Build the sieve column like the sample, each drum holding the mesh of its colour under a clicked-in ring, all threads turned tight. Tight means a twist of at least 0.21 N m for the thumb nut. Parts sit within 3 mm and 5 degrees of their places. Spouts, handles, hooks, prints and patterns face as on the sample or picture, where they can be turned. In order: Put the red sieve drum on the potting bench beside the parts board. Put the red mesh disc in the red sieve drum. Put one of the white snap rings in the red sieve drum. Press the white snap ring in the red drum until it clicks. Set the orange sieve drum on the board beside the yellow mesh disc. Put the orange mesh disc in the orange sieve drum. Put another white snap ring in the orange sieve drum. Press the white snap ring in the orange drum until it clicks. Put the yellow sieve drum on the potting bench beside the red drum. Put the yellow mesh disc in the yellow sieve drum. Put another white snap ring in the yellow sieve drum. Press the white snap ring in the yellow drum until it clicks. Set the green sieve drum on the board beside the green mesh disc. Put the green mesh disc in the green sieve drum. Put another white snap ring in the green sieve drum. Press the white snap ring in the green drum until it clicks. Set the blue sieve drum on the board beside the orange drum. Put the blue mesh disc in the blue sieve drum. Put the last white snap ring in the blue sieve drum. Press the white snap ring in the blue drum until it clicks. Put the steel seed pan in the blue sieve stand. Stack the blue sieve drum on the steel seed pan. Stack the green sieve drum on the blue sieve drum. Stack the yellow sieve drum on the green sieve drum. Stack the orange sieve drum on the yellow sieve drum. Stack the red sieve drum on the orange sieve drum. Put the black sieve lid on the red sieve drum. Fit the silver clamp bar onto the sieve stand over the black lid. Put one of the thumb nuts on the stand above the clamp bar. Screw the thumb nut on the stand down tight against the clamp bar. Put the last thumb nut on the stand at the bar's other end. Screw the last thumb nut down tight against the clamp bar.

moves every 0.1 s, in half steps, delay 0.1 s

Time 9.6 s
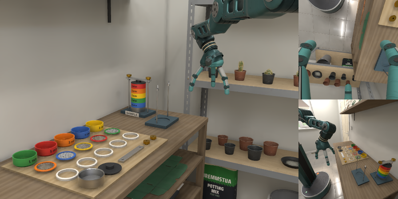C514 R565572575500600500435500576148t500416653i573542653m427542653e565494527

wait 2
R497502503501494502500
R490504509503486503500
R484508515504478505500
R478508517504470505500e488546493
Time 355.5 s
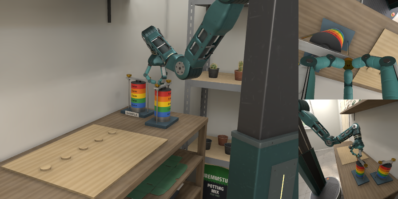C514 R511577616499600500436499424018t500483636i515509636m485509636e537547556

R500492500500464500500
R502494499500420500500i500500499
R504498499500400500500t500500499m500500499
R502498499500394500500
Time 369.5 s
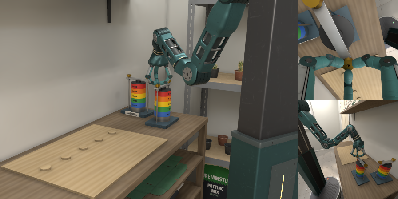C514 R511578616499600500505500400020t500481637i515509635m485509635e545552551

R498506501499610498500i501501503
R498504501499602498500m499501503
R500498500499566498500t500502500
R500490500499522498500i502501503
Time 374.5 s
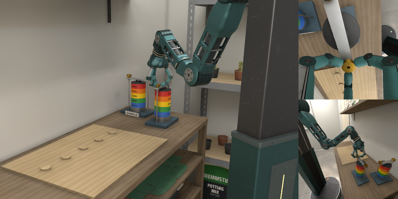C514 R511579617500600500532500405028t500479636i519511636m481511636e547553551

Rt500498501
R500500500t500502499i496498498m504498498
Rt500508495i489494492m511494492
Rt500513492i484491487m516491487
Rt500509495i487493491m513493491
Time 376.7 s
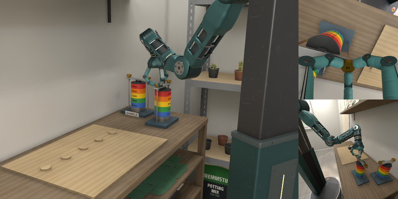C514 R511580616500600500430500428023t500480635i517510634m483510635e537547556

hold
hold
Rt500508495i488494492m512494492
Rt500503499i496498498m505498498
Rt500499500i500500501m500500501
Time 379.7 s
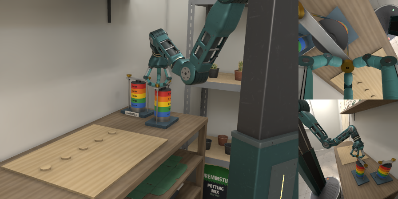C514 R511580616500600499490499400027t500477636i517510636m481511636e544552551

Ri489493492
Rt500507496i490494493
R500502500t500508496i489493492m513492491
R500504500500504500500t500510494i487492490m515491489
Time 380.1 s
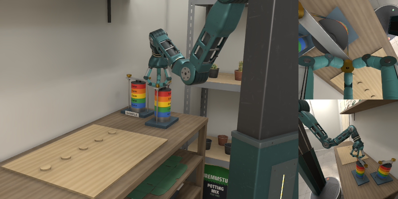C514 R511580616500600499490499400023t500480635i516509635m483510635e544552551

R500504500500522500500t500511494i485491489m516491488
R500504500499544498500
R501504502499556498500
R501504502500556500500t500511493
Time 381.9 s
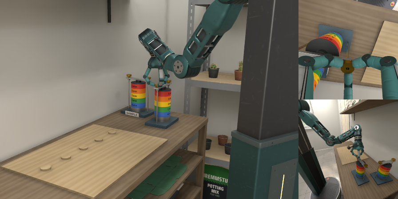C514 R511580616500600500427500432024t500479635i516509635m481511636e537546556

R501502502t500497499i502501499m498501499
Rt500494500i506504500m495503500
Rt500493501i509505501m492504500
Rm495503501
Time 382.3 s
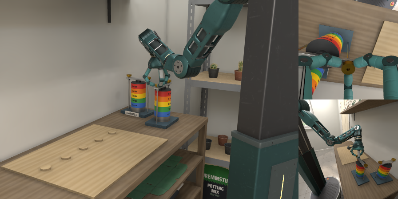C514 R511580616500600500426500432033t500474635i520511635m478513636e537546556

Rt500497501
R500498500i502501501
R501484498
R504470493500496500500
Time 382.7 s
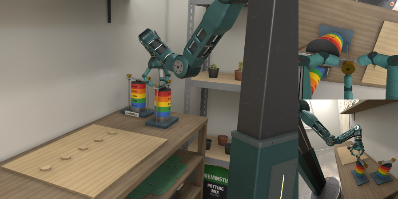C514 R511580616500600500426500432044t500470636i526515636m474515636e537546556

R512468478500488500500
R523476460500480500500
R531492445500472500500
R536508439500468500500
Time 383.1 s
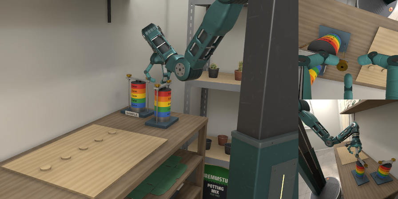C514 R515574611500600500434500425044t500470636i526515636m474515636e538548554

R537520436500464500500
R538526434500466500500
R542532426498474499500
R546536419498484499500
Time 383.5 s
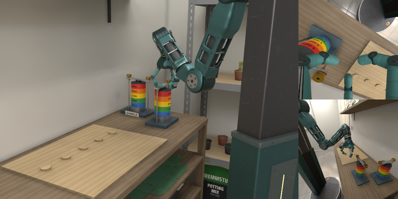C514 R522578597500600500454500411044t500470636i526515636m474515636e548557541

R546536419500492500500
R541534427
R533528444
R522520464
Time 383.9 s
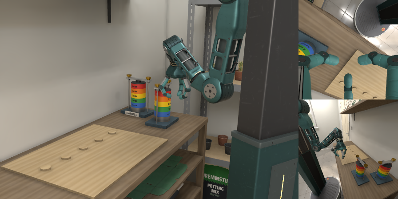C514 R531586580500600500459500409044t500470636i526515636m474515636e561562525

R509512483
hold
hold
hold
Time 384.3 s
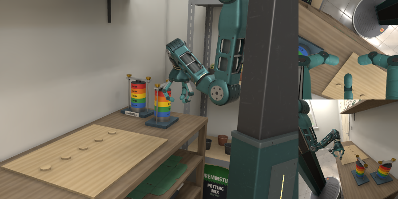C514 R533588577500600500459500409044t500470636i526515636m474515636e566563519

hold
hold
hold
hold
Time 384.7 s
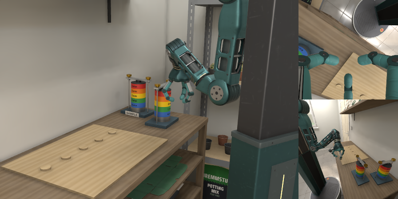C514 R533588577500600500459500409044t500470636i526515636m474515636e566563520

hold
hold
hold
hold
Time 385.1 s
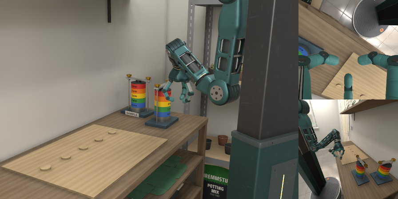C514 R533588577500600500459500409044t500470636i526515636m474515636e566563520

hold
hold
hold
hold
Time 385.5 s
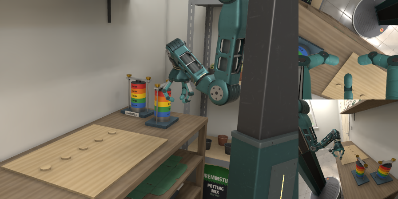C514 R533588577500600500459500409044t500470636i526515636m474515636e566563520

done
